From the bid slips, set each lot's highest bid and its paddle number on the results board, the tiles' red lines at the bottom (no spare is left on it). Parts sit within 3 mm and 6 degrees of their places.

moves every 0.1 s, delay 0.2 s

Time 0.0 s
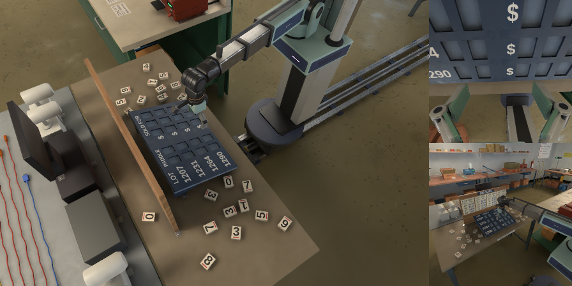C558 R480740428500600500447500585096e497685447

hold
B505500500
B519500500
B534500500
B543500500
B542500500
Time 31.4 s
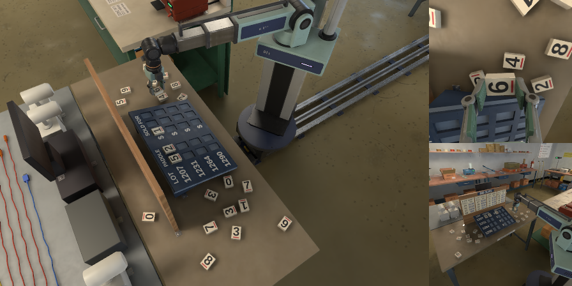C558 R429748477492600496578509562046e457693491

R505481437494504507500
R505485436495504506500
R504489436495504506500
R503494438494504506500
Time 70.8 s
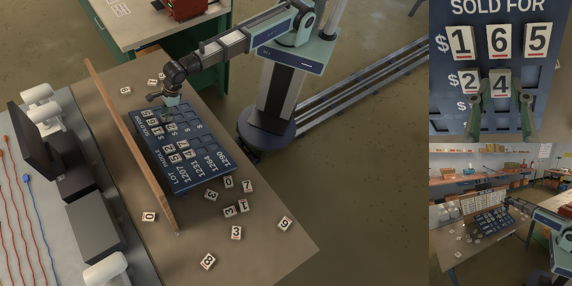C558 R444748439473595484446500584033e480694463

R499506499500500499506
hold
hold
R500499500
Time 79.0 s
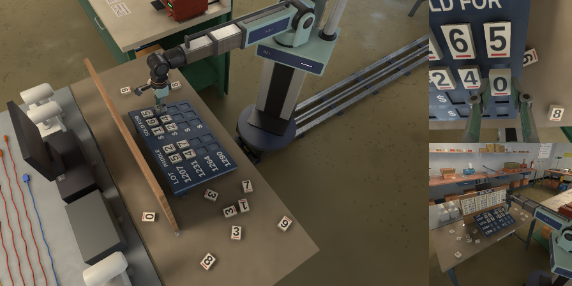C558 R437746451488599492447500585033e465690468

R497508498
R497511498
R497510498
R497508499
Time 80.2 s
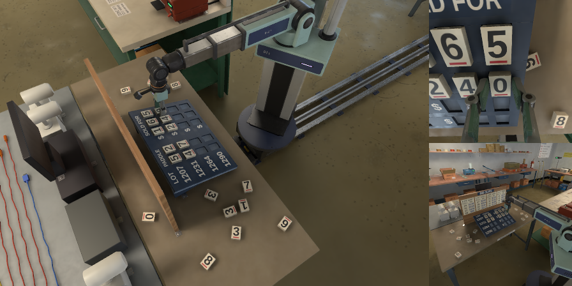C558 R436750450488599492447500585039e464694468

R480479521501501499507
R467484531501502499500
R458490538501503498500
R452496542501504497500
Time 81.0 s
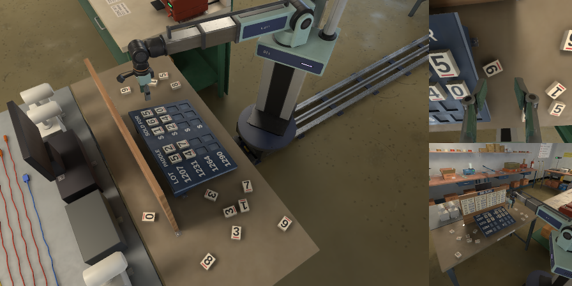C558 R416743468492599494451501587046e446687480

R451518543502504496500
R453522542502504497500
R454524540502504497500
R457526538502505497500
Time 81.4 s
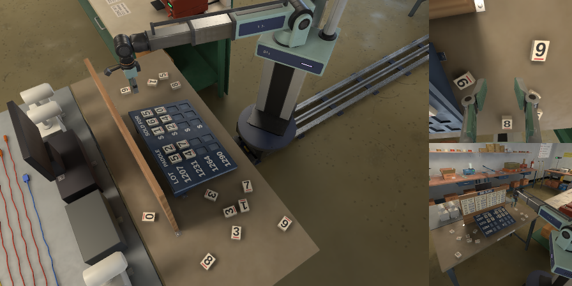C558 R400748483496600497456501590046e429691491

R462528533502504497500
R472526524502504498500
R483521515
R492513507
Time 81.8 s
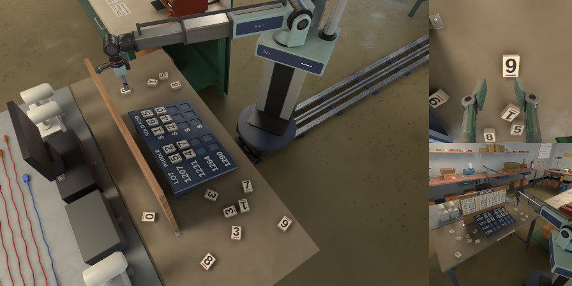C558 R386757495499600499461501592046e413698501

hold
R499502501
hold
hold
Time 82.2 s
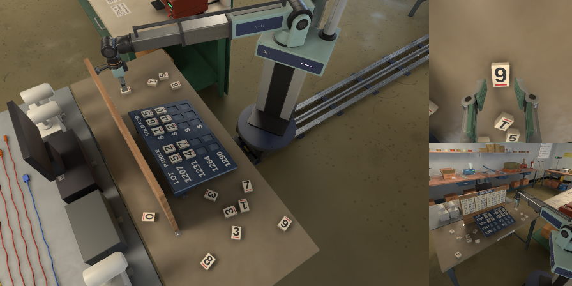C558 R383761498500600500462500593046e408703503

R500509500500500499500
R499518500
R499523500
R500521500
R500514500
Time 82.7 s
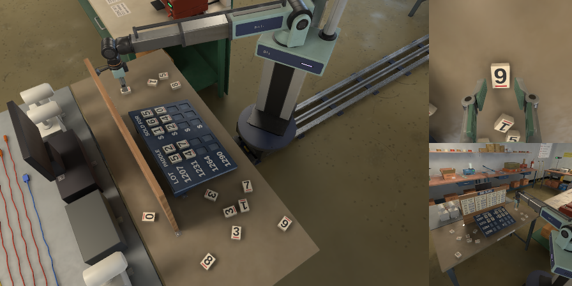C558 R383764498500600500462500593046e407707503

hold
R500502500
R500500500501500500460
R500500500501500500460
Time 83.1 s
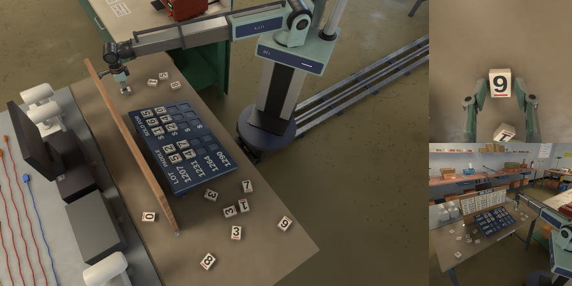C558 R383769498500600500462500593046e407710503

R500500500500500500460
R500500500500500500460
R500500500500500500490
R500500500500500500490
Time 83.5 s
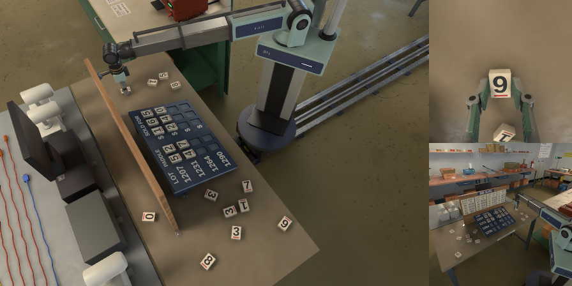C558 R383769498500600500462500593033e407710503

R500499500500500500490
R501493500
R504485497
R514475488
R525469477499500501500
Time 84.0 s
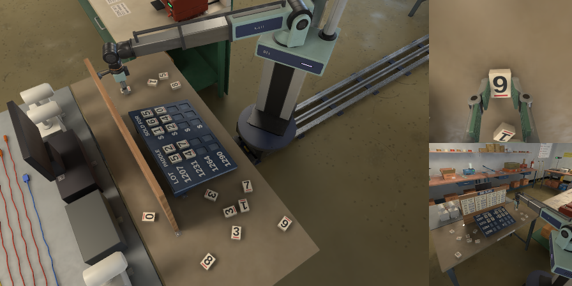C558 R383768498500600500462500593033e407710503

R537468466499499502500
R545469460498498503500
R549472456498498504500
R551474455497497504500
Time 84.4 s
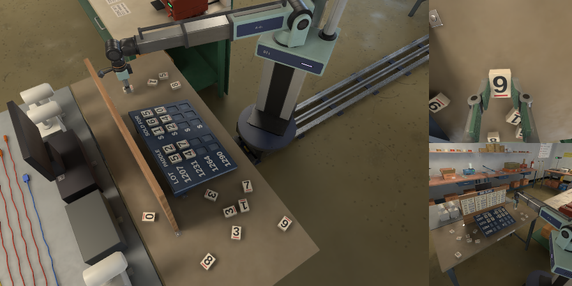C558 R392758490499600500462500592033e414702498

R551475454497497504500
R551476454497497504500
R552477454498498504500
R552478453498498504500
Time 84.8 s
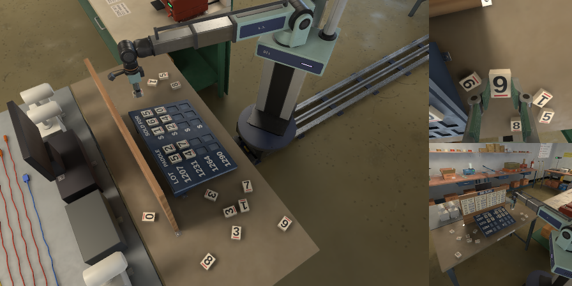C558 R408749475494600497459501591033e433694487

R553481453498498504500
R553485452497497503500
R554488452497497503500
R554492451497497504500
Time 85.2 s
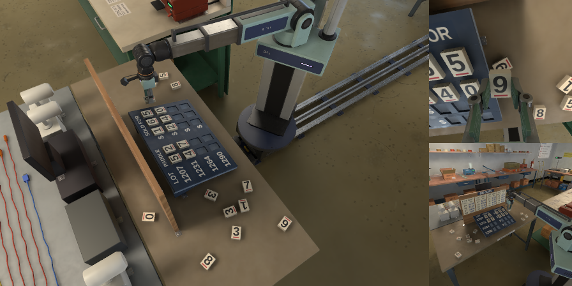C558 R426742459489599495457500590033e452688475

R554496451497497504500
R554500451497497504500
R554504452498497504500
R554507452498498504500
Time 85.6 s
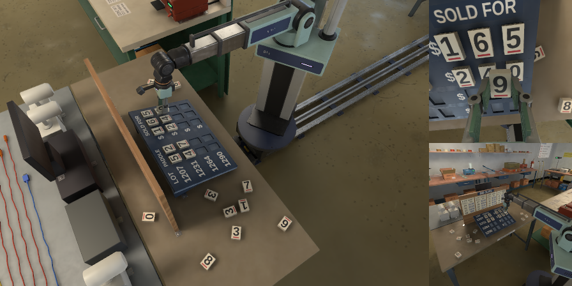C558 R443740443485598491454501589033e470685464

R555509452498498504500
R554510452497498504500
R554511452497497504500
R553512452497497504500
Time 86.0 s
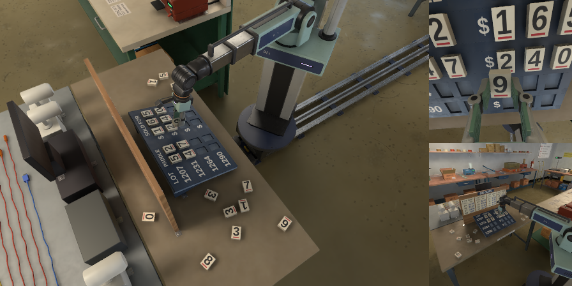C558 R461742426480597489451500587033e488687452

R551515453498497504500
R546517456498498504500
R534517465498498503500
R522515476
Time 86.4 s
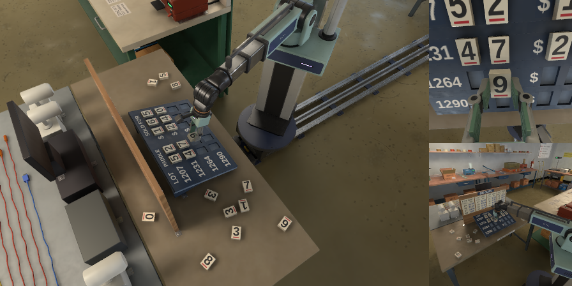C558 R479746410476596486449500586033e506692440

R511511488
R504506495
hold
hold
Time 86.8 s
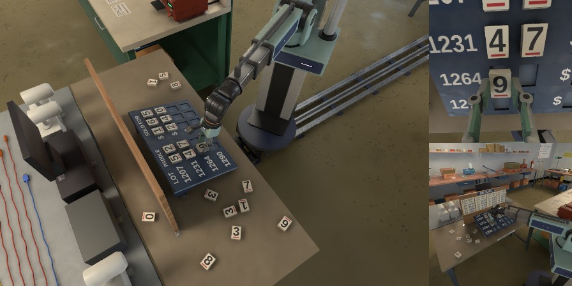C558 R486751403474595484447500585033e515697433

hold
R499504499
R498508499501500500500
R497511498
R497510498
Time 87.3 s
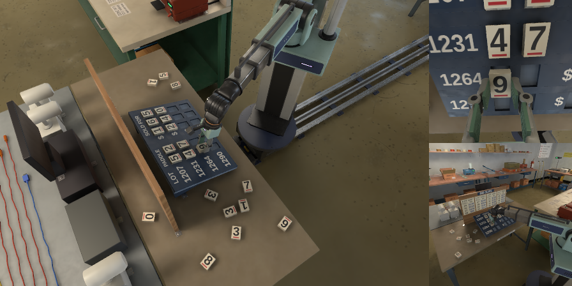C558 R486752402474595484447500585033e515698432

R497509499
R498508499500500500510
R498505499500500500506
hold
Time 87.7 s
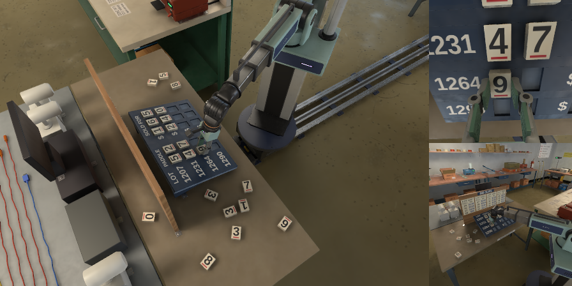C558 R485756402474595485447499585033e514700431

hold
R500500500
R503494501
R506487499
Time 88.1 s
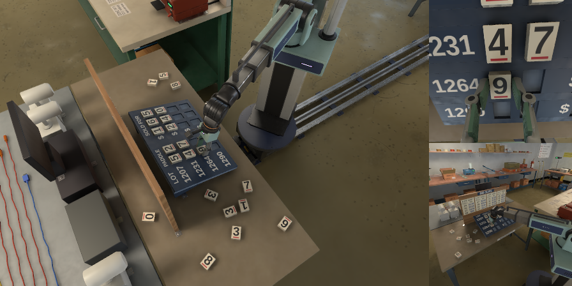C558 R485756402474595484447499585039e513701431

R515484488500501499500
R524486475500502498520
R533492459501504496500
R538498449502507493500
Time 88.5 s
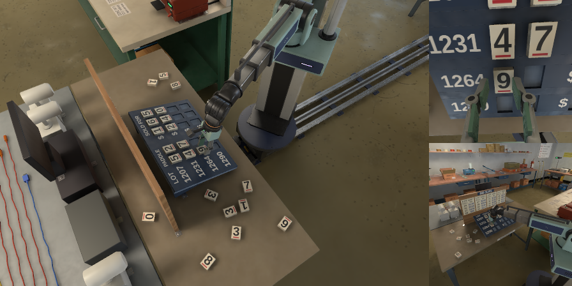C558 R489752398475596485448500585039e516697428

R541502443502509492500
R542506440503510491500
R542508440503511490500
R542509440504511490500
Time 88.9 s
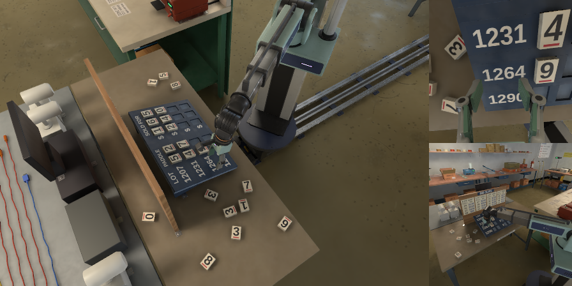C558 R500752383480597488455501589059e522696415

R541509440504511490500
R541510441504511491500
R540513443504511491500
R537515448504510492500
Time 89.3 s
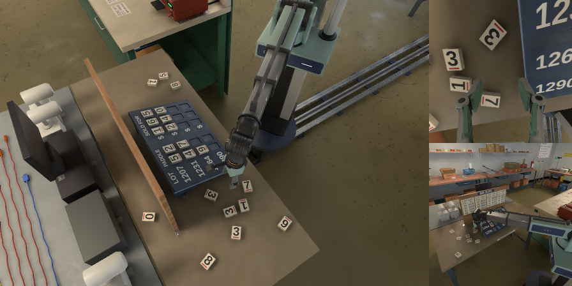C558 R515755361491599495468502595059e529698387

R528516460503509493500
R519516473502506495500
R509511487
R504506494
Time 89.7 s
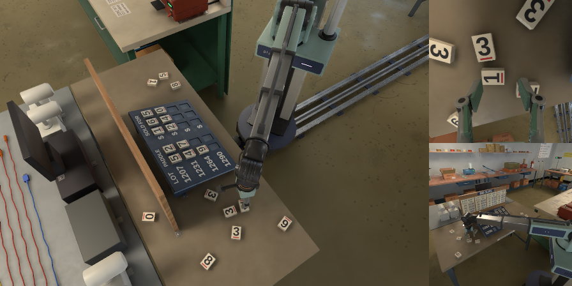C558 R525760346499600500479500598059e534702370

hold
hold
hold
R500509500
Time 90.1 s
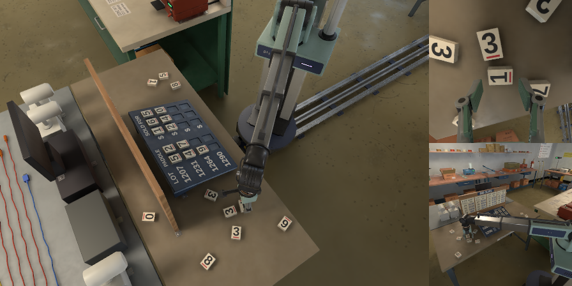C558 R526761344500600500480500598059e534704368

R500518500500501499500
R500523500
R500521500
R500513501500500500500
hold
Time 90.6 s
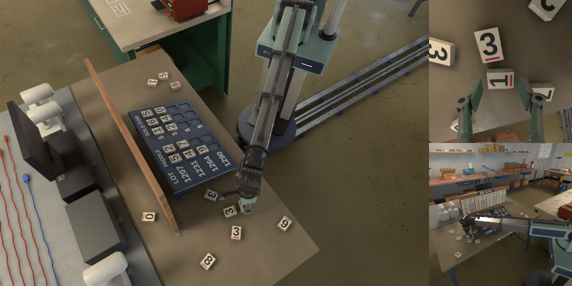C558 R526766344500600500480500598059e534707368

R500502500
R500501500500500500460
R500500500500500500460
R500500500500500500460
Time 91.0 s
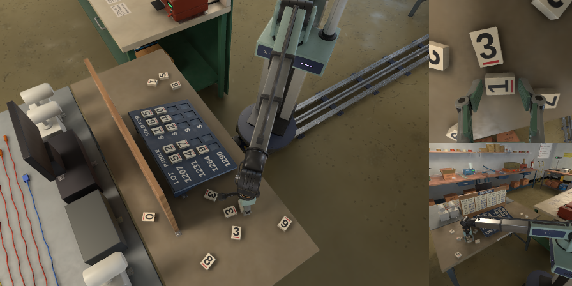C558 R526769345501600500480500598059e534710368

R500500500500500500460
R500500500500500500490
R500500500500500500490
R500499500500500500490
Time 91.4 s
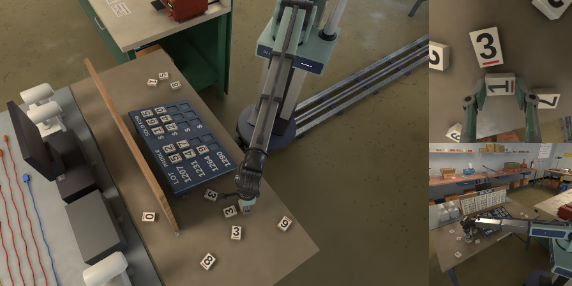C558 R526769345501600500480500598046e534710368

R500492500
R498483502
R492472512500502501500
R485464523499505501500
R476464537498510502500
R470468546498515503500
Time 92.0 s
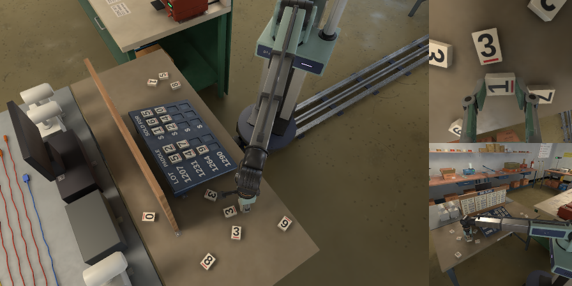C558 R526765345500600500481500598046e533706369

R466474553497519504500
R464479555497521504500
R463483556496522504500
R462486557496522504500
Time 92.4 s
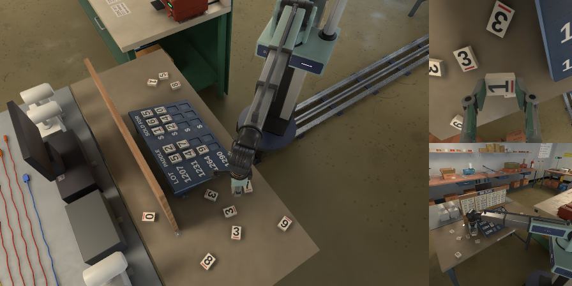C558 R517754359497600498495502600046e528697384

R463488557496522504500
R463489558495522504500
R462491558495522504500
R462494558495522504500
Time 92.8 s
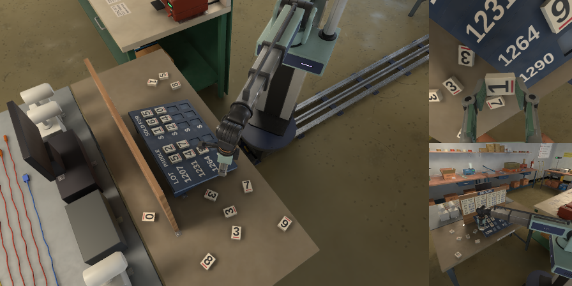C558 R505749378492600494520507598046e520692404

R462496558494522504500
R462498558494522503500
R462499558494522503500
R462501558494521503500
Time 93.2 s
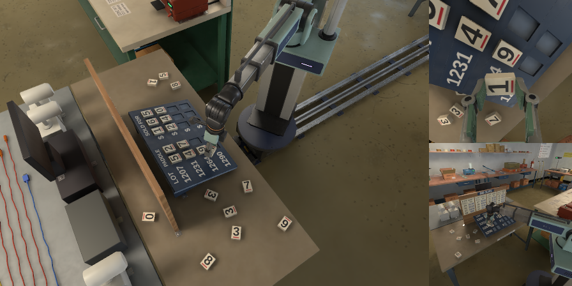C558 R491746400485598490546516587046e512691429

R462503558493521503500
R462505557493521502500
R463508554492521502500
R465510549493520502500
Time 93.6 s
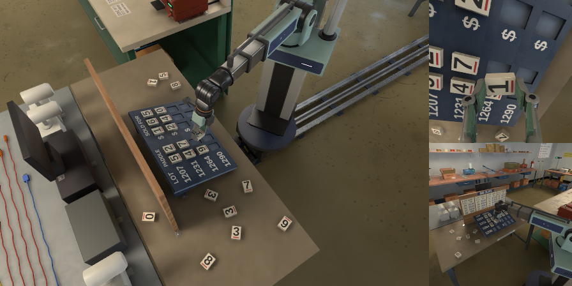C558 R478746419480597487566523572046e505692448

R472512537494516502500
R481512524496511501500
R490509511498507501500
hold
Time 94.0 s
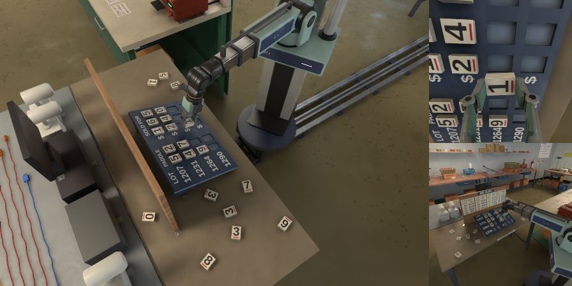C558 R468749434475596484578529555046e500695460

hold
R500500500500500500500
hold
hold
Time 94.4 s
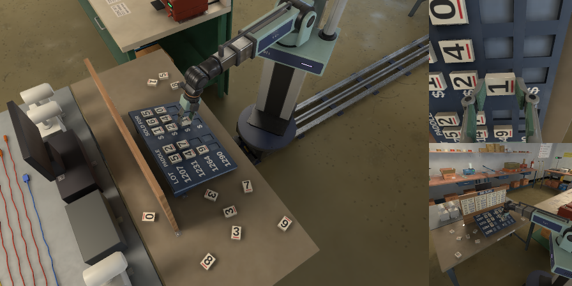C558 R465751436474595484581531550046e499697462

R498505499
R497509499499499500500
R496511498
R497510498
R498509498
R498508499500500500510
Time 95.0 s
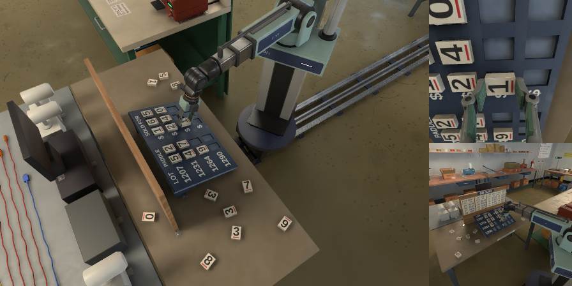C558 R464754436474595483581531550046e498699462

R499505499500500500506
hold
hold
R500499500
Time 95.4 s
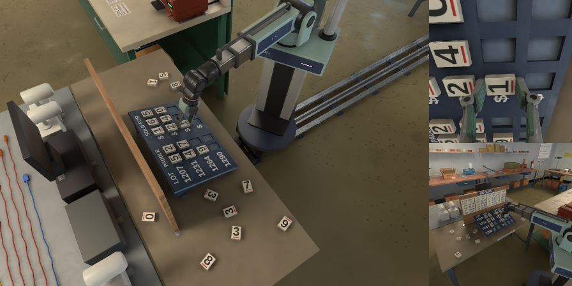C558 R464756436474595483580531551054e497701462

R502493501
R505486499
R511481489501498500500
R517481477502496500494
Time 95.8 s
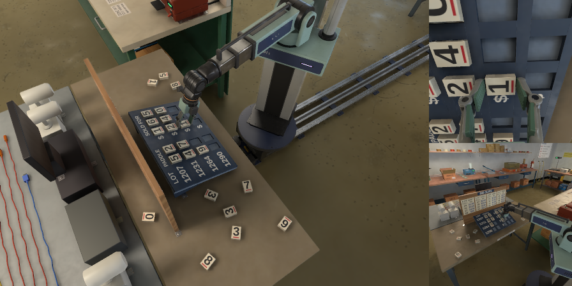C558 R464755436474595483580531551052e498700462

R523484463504491500500
R526487454506486499500
R527490447507482499500
R527493445507479499500
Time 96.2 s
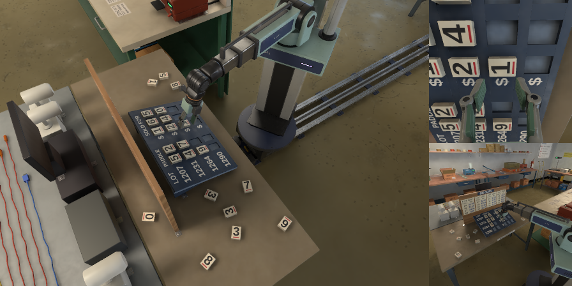C558 R470749428475595484577530556046e502695453

R527495444507478498500
R528496444507478498500
R528498444507478498500
R527500444507478498500
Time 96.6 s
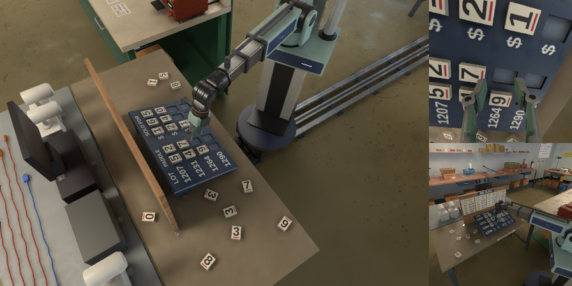C558 R479747409480597487562523575046e506692434

R527501444506478498500
R527503444506478498500
R527505444506477497500
R527506444506477497500
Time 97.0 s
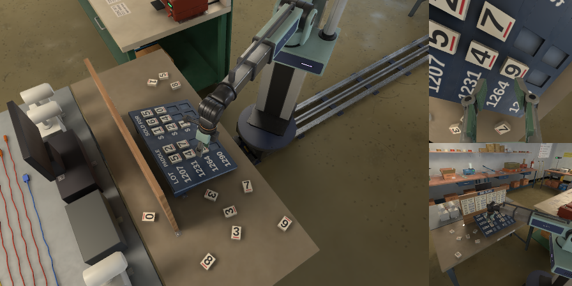C558 R486747393484598490544516588046e509692420

R527508444505478497500
R527509444505478497500
R527511445504478497500
R526512445504477496500
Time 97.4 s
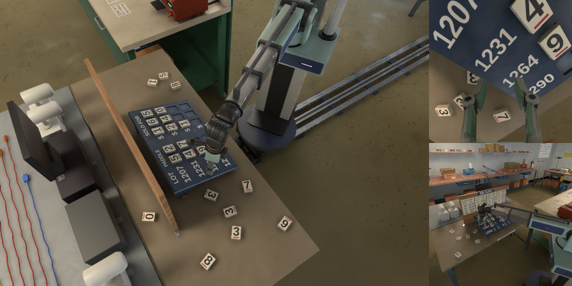C558 R495749374489599493520509598046e513693400

R527514446504477496500
R526515446504478496500
R524517450503478496500
R521518455503479496500
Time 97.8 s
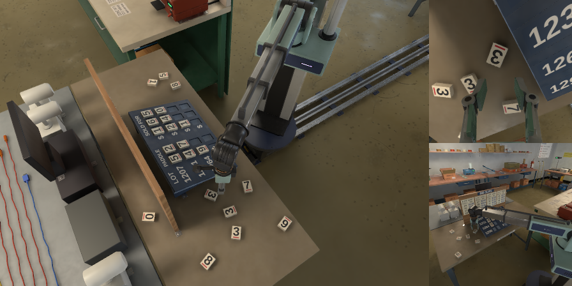C558 R504752356494600496494503600046e517696381

R516517468502483497500
R510515480502488498500
R506510491
R502505496500497499500
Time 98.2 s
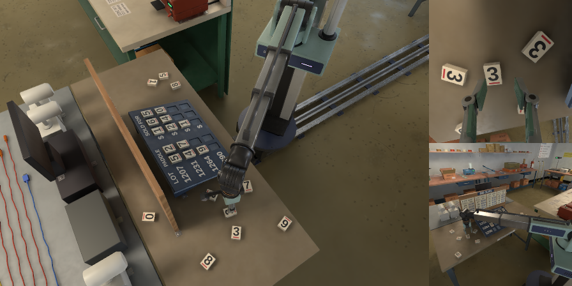C558 R511758340499600499471500596046e521701364

hold
hold
hold
R500510500
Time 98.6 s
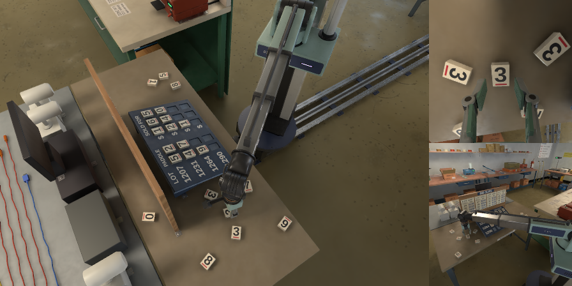C558 R513761338500600500465500594046e521703361

R500519500
R500523500
R500520500
R500513501
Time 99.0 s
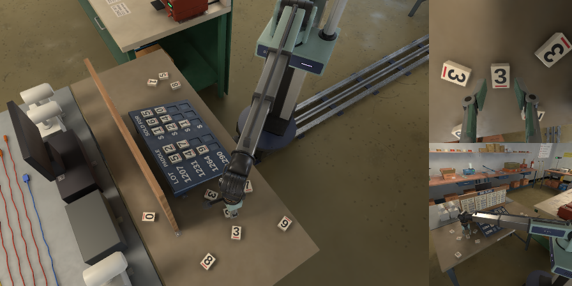C558 R513764338500600500465500594046e521707361

hold
hold
R500501500500500500460
R500500500500500500460
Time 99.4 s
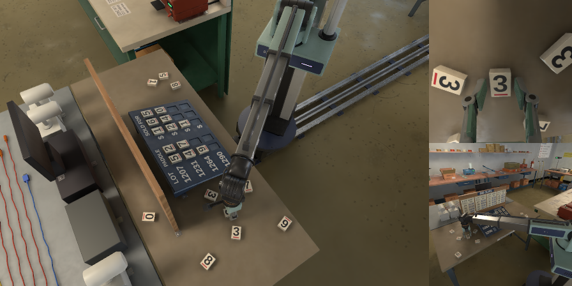C558 R513769338500600500465500594046e521710362

R500500500500500500460
R500500500500500500460
R500500500500500500467
hold
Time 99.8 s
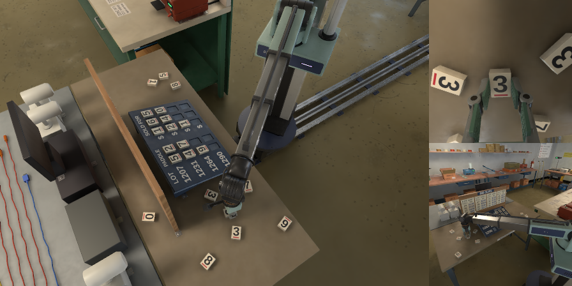C558 R513769338500600500465500594033e521710362

R500499500
R499492500
R498483502
R494470512
R489461524499499501500
R482459538498498502500
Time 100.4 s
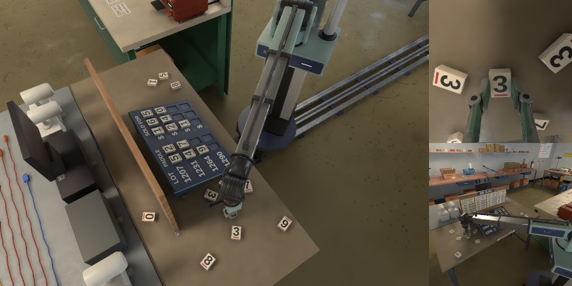C558 R512767338500600500465500594033e521708362

R477461548498497503500
R473466555498497504500
R471470558498497505500
R470473560498497505500
